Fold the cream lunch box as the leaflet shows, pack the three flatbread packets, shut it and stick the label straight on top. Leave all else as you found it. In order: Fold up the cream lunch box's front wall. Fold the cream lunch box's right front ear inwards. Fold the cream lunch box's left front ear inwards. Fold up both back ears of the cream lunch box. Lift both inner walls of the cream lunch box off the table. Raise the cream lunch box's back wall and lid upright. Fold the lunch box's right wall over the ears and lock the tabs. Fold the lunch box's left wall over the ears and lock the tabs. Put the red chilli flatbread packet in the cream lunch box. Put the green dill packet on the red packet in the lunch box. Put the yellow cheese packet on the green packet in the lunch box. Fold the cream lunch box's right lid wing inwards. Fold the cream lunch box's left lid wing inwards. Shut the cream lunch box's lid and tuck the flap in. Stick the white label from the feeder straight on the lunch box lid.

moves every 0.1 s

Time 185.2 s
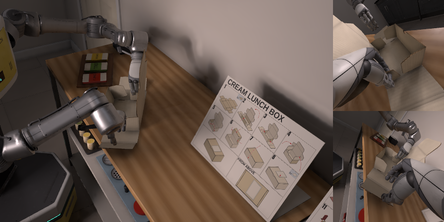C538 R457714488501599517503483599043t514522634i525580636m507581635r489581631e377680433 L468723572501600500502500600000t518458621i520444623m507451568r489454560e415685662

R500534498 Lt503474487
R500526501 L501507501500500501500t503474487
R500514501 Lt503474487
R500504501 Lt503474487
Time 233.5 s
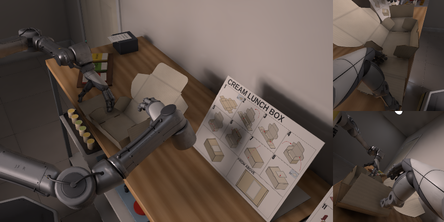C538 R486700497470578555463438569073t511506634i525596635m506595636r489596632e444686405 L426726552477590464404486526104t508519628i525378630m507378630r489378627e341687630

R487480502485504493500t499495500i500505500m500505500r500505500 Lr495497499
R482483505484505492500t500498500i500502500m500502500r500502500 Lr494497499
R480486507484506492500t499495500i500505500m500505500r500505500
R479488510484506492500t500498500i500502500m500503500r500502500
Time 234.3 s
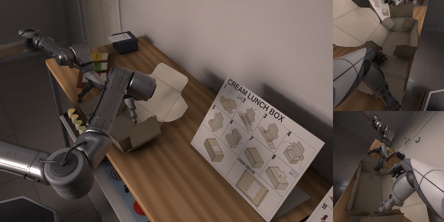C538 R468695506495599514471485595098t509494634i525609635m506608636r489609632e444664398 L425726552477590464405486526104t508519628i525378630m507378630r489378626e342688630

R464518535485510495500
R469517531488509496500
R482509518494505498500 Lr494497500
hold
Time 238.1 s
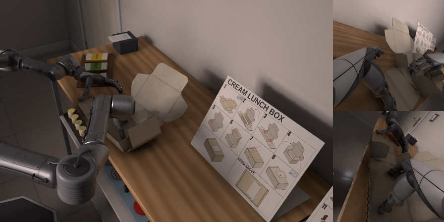C538 R458730515501600503480497598099t509493634i525609635m507607636r489610632e446677405 L433724563532547418407500463104t506539615i525357612m507357612r488357608e310716623

L520507481494492497500
Rm497509500 L518505480498495499500
Rm497510500 L512502486
hold
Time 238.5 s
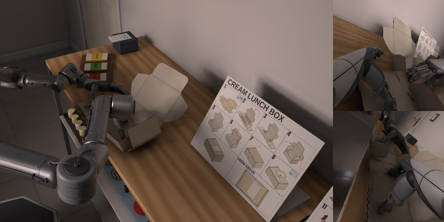C538 R458730515501600503480498598099t509493634i525609635m507608635r489610632e446677405 L441726557540542419410499456104t506539615i525357612m507357612r488357608e316730612

Rt500501500 L500500499
hold
Rm497511500 L501500499
L507501492
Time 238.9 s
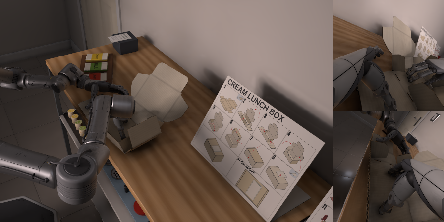C538 R458730515501600502480498598100t509493633i525609635m507608635r489610632e446677405 L441726556540542419410500456104t506539615i525357612m507357612r488357608e317731612

L513501485500500499500
L517501481
Rt500501501 L516501481
Rm498510501 L510501482500499500500
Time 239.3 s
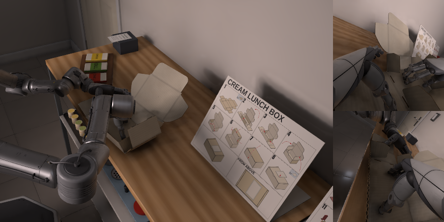C538 R458730515501600502480498598101t509493634i525609635m506610635r489610632e446677405 L447726549540542419410500456104t506539615i525357612m507357612r488357608e324736606

R500511499 L503500484
L496499486500499500500
L491499487500499500500
Rt500502501i499498501m500501501 L490500488i501501501
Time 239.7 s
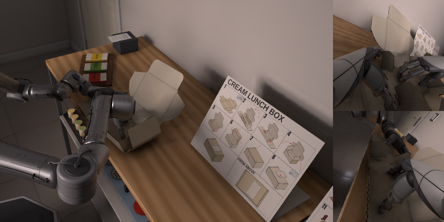C538 R459730515501600503480498598101t509494634i525609635m506612635r489610632e446677405 L446726543542542419411500454104t506539615i524356611m507357612r488357608e325740600

Rt500508501i499495501m500497500 L490500489500499500500i501502501
Rt500514503i499491502m501494501 L491500489500499500500
Rt500521503i500489502m500492501 L491499490500499500500i501503502
Rt500522504i500489502 L494499493
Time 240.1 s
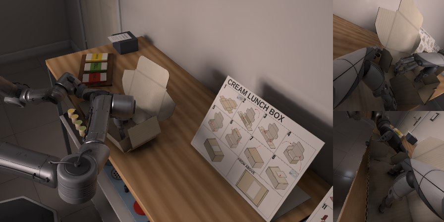C538 R459730515501600502480498598097t510495634i525606636m506611634r489610632e446677405 L442726539544542420412500452104t506539615i525355610m507357612r488357608e323744596

Rt500521503 Li500504503
Rt500519502i499491501 Li500505504
Rt499517502 Li499505504
Rt499515501i500493501m500493501 L500501498500500500500i499505504
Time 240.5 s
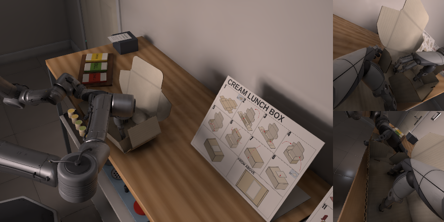C538 R459730516501600501480499598094t510498635i525605636m506610634r489610632e446676406 L442726538544542420412500452104t506539615i526356610m507357612r488357608e323745595

Rt499512501i500495501m500494501 L501501495500497500500i499505504
Rt499509501i500496501m500495501 L502500493500493500500
Rt499506501i500498500m500496501 L502500491500491500500
Rt499504500i500499500 L503500491500491500500
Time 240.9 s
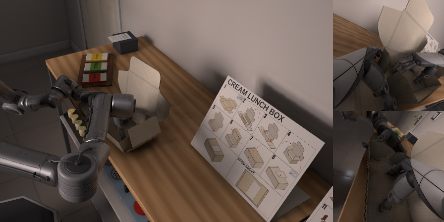C538 R459730516501600501480499598094t510497635i525605636m506610634r489610632e446676406 L443726537551542424417501445104t506539615i525357612m507357612r488357608e323750587

Rt499502500i500501500m500497501 L503501492500492500500
Rt499501500 L504501493500492501500
Rt499500500i500502500m500498501 L504500493500492501500e507509478
Rt499499500 L504500494500493500500
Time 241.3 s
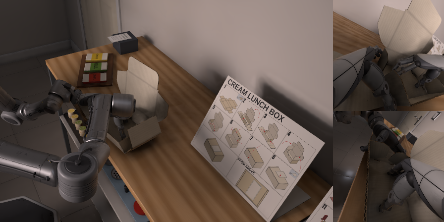C538 R459730516501600501480499598095t510497635i525605637m506610634r489610632e446676406 L444726535559542431424500435104t506539615i525357612m507357612r488357608e325755576

Ri500503499 L503501495500496500500i499505503
hold
Rt500499499
Rm500499501
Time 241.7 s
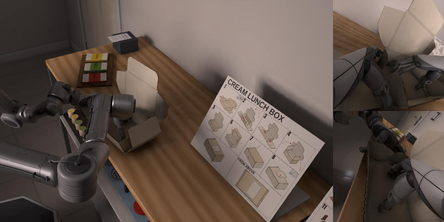C538 R459730516501600501480499598097t510495634i525607636m506609634r489610632e446677406 L445726534561542433426500433104t506540614i525358612m507357612r488357608e326756573

Rt500499499 Li500501502m500502502r500502502
L502501498t500497502i500501501m500501500r500505505
Lt499492506i500504503m500502501r500506506
L502500499t498486509i500509505m500503501
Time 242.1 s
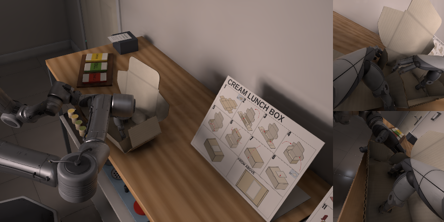C538 R459730516501600501480499598098t509495633i525607636m507609634r489610632e446677406 L445726534561542433426500433104t506539615i525357611m507359613r489361613e326756574

L503500499t498485510i500509506m500504502
L503501499t498485509i500510507m500505503r500501501
L503502499t498487507i500509506m500504503r500503502
Lt498485508i500511508m500506505r500504503
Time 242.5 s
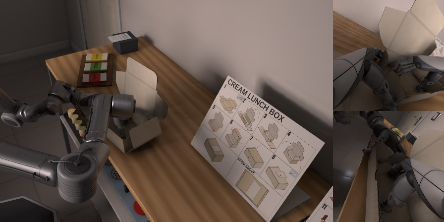C538 R459730516501600501480499598098t509494633i525607636m507609634r489610632e446677406 L445726535561542433426500433104t506532620i525363616m507364616r489364615e326755574

L503502498t498486507r500505504
L503502498t498489506m500503503
L504502498t498494503i500503502m500500501r500503503
L504502498t499498501i500499500m500498500
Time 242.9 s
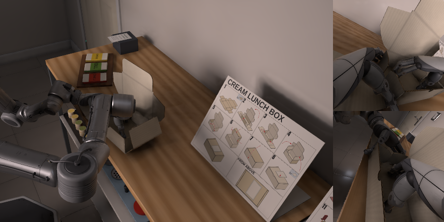C538 R459730516501600502480499598098t509494633i525607636m506609634r489610632e446677406 L445726535561542433426500433104t507530621i525367620m507368620r489369619e326755574

Lt499498501
L503501498501499500500t499497501
hold
hold
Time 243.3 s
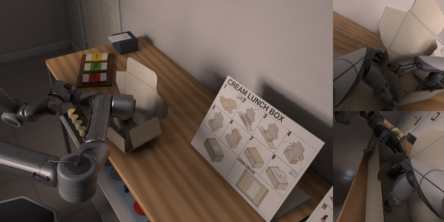C538 R459730516501600501480499598098t509494633i525607636m507609634r489610632e446677406 L445726535561542433426500433104t506532620i525364618m507366619r489370620e326755575

Lt499494503i500506503m500502501r500501501
Lt499494504i500506504
Lt499493504i500506504
Lt499492505i500506504m500501501
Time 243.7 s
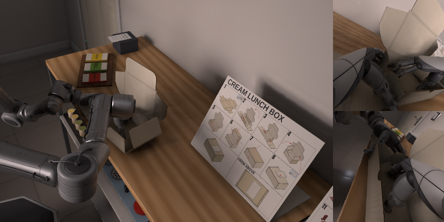C538 R459730516501600502480499598098t509494633i525607636m507609634r489610632e446677406 L445726535561542433426500432104t506531620i525365619m507367620r489371621e326755575

Lt499494503i500505503
Lt499496502i500504502
Lt499496502i500503502
Lt499495503
L501501499
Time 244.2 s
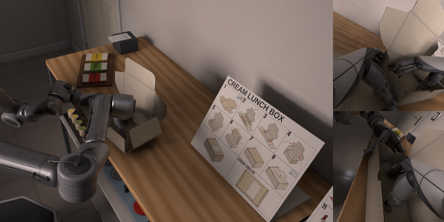C538 R459730516501600502480499598098t509494633i525607636m507609634r489610632e446677406 L445726535561542433426500432104t506531620i525365619m507367621r489371621e326755574

L501501500
L500501501
hold
L500501500
